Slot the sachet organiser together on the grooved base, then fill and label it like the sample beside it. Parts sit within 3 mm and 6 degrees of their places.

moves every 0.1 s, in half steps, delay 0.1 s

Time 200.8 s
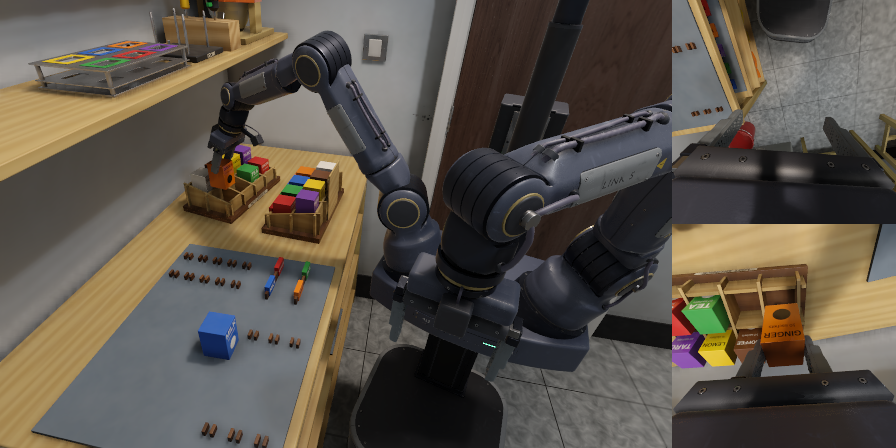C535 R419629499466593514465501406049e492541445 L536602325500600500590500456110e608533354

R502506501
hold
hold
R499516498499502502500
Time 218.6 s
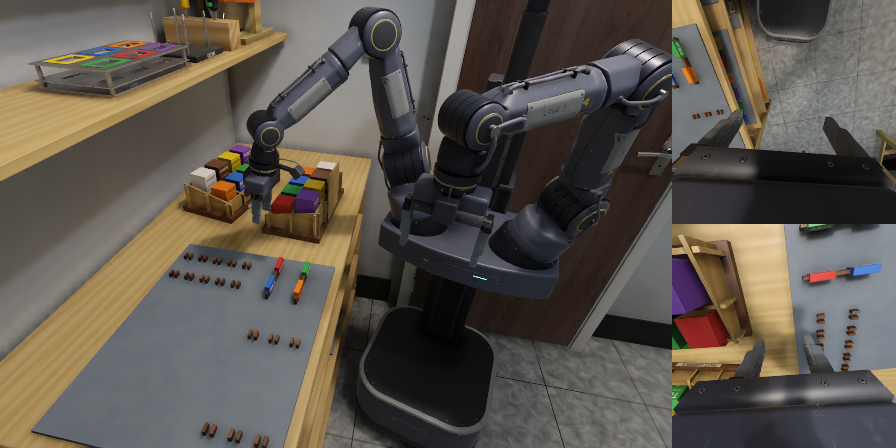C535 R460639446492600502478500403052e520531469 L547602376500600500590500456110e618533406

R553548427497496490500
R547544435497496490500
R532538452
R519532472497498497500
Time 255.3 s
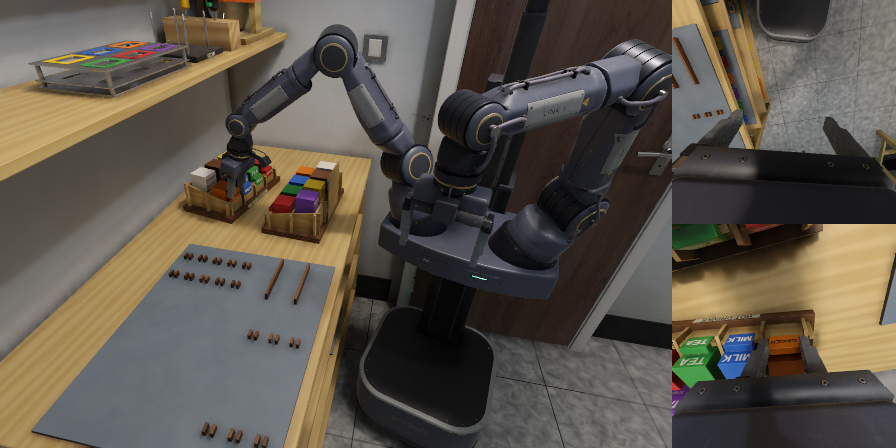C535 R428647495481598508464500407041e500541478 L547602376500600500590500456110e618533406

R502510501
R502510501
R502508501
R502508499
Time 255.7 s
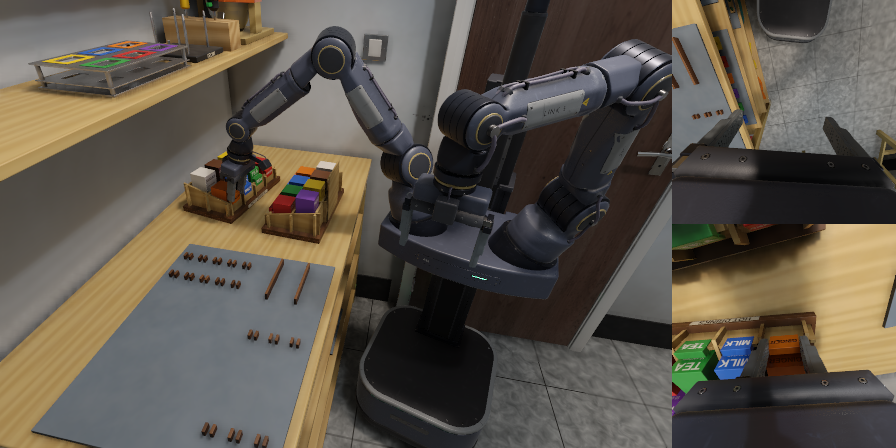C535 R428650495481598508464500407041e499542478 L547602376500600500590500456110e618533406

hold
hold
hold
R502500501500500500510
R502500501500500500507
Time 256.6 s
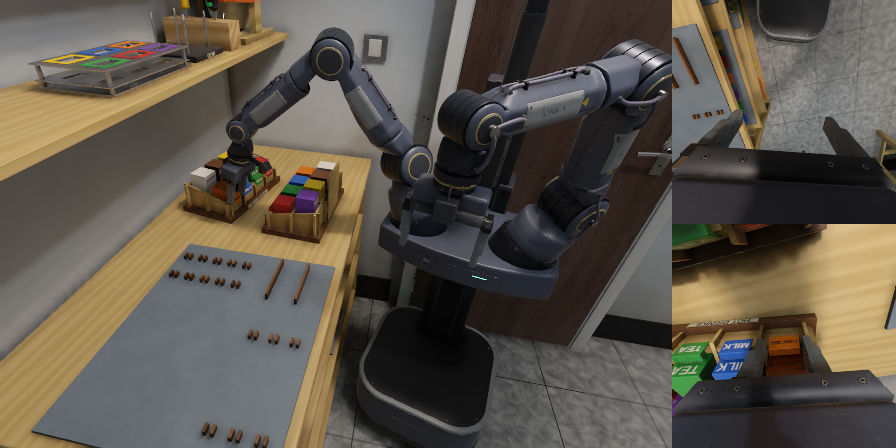C535 R428650495481598508464500407048e499542478 L547602376500600500590500456110e618533406

R502452499
R507432496
R514426490498500501540
R526432468497500497540
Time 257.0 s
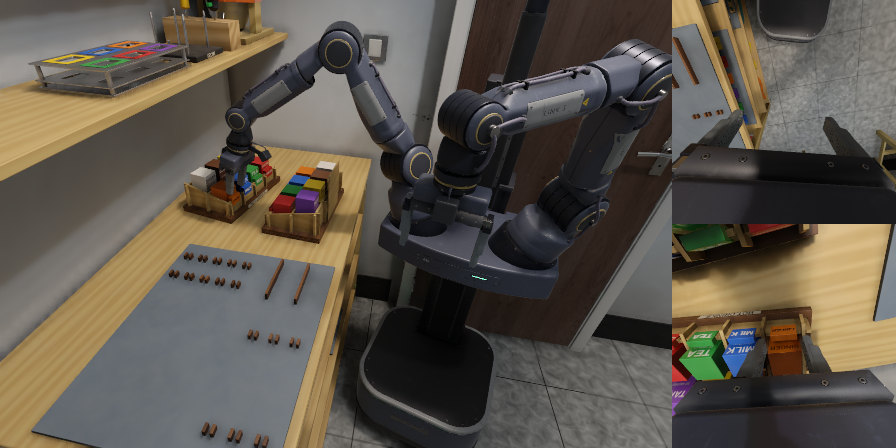C535 R429638494480598507464500407048e506537480 L547602376500600500590500456110e618533406

R539444446498500494540
R548450425498500494540
R551452422498502492540
R560452432498500492540
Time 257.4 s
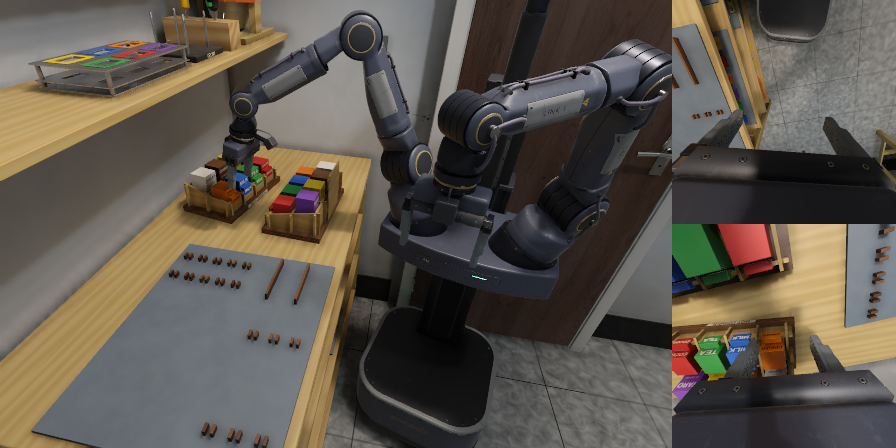C535 R438628481484599506464500407083e516532484 L547602376500600500590500456110e618533406

R571452447498500492526
R574458474496500495500
R567470494496500495500
R549490505
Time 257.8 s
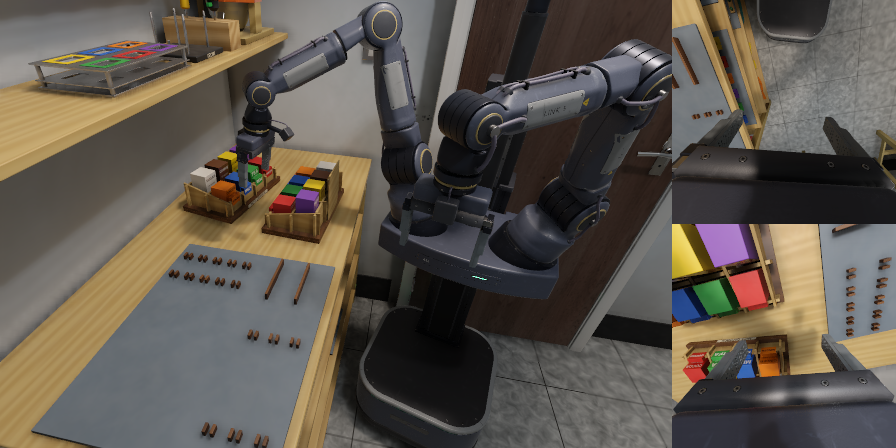C535 R452620474488599504464500407109e526529496 L547602376500600500590500456110e618533406

R533504506499500496500
R518508503
hold
hold
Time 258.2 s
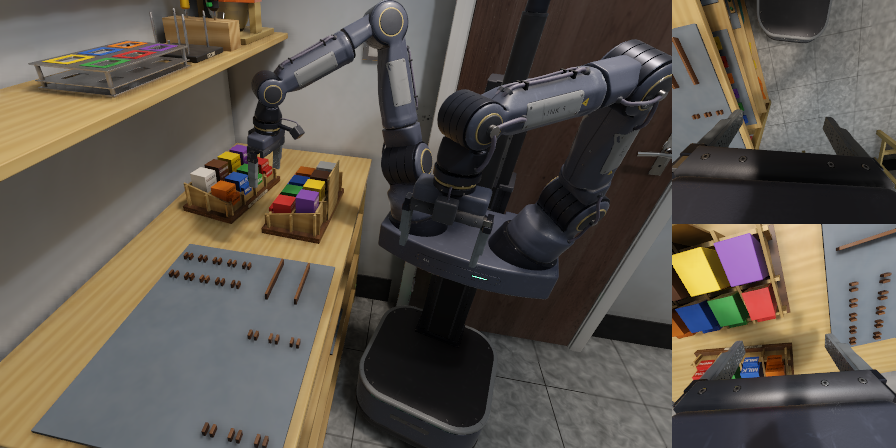C535 R456621475490599504464500407109e528529499 L547602376500600500590500456110e618533406

hold
hold
hold
hold
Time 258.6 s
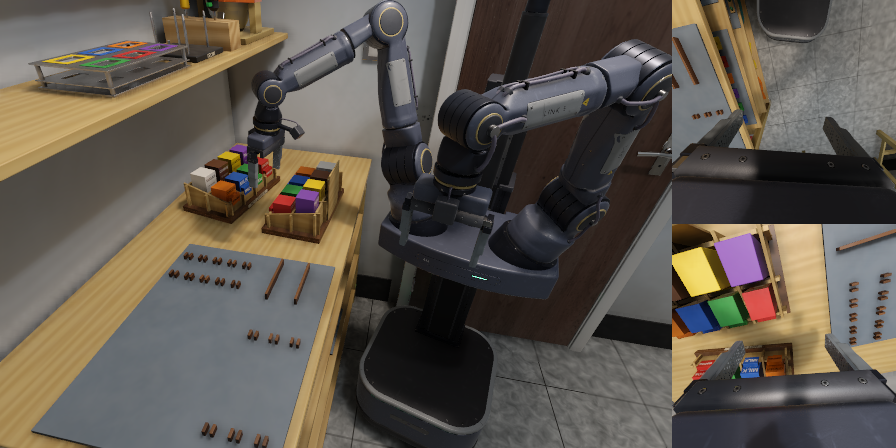C535 R456621475490599504464500407109e528529499 L547602376500600500590500456110e618533406

hold
hold
hold
hold
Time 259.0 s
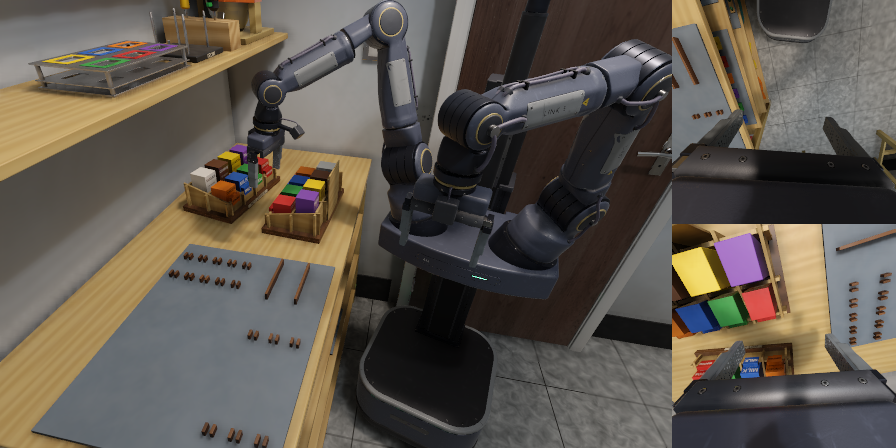C535 R456621475490599504464500407109e528529499 L547602376500600500590500456110e618533406

done
